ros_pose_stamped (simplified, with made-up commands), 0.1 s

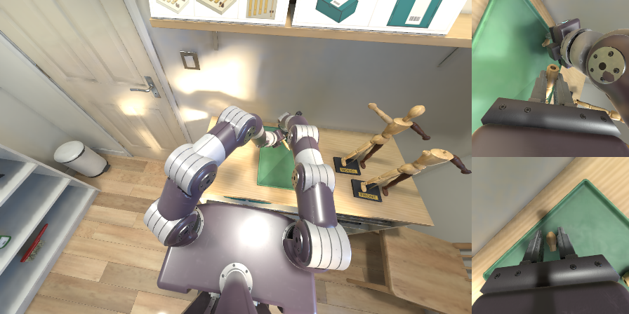R 708 -220 31, 44 -31 -85, -55 -83 2, 30. L 568 -153 126, 57 -55 -61, 16 -66 74, 19. Base. Camera 12 9 802, 51 8 -86, 15 -99 0
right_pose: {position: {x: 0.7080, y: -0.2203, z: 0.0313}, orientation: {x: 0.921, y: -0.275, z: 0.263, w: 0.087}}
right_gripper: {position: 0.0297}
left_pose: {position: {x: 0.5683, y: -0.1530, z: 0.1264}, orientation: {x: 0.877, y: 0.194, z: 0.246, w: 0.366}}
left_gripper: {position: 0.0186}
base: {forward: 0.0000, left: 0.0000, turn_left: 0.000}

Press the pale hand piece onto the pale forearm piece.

right_pose: {position: {x: 0.7121, y: -0.2236, z: 0.0227}, orientation: {x: 0.920, y: -0.275, z: 0.265, w: 0.087}}
left_pose: {position: {x: 0.5682, y: -0.1529, z: 0.1265}, orientation: {x: 0.877, y: 0.193, z: 0.246, w: 0.366}}
left_gripper: {position: 0.0003}
base: {forward: 0.0000, left: -0.0001, turn_left: 0.000}
